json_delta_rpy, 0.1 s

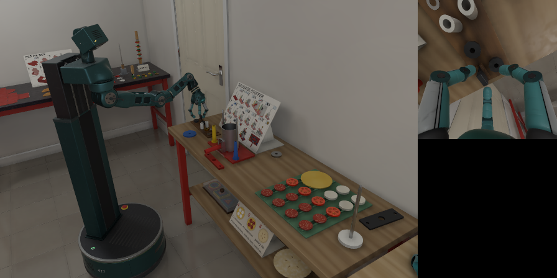R 408 498 53, -1 0 -100, -95 31 1, 51, tips 0 -34 152, 30 17 152, -29 17 152. Base. Camera 1052 -1375 906, -27 85 -46, 96 27 -5

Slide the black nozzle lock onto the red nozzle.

{"arm": {"position": {"x": 0.2, "y": 0.0, "z": -1.7}}}
